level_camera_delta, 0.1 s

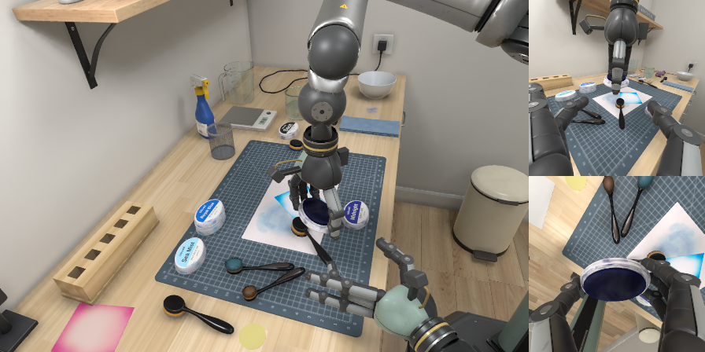R 73 489 513, -1 100 -4, -41 3 91, 94, tips 0 -60 145, 23 43 147, 0 52 146, -23 40 147. L 129 490 398, -44 0 90, 90 1 44, 87, tips 0 55 145, 23 -100 131, 0 -49 147, -23 -99 132. Camera 1393, -4 61 79, 100 7 0

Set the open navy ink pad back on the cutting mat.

R476509540497508501485t500514501i500493500m500489500r500495500 L511501478501501499498t500497500i500498499m500500500r500498498
